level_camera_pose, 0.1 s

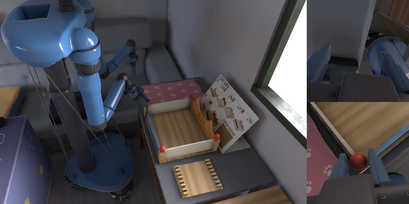R -44 951 1055, 65 74 -18, -27 0 -96, 38. L -172 1002 1541, 0 100 0, 25 0 -97, 94. Base. Camera 1082, 0 67 75, 100 0 0
R489738514565574482473500404038 L457750635500600500525500403094 B500500500

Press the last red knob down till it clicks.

R489735514565574482473500404044
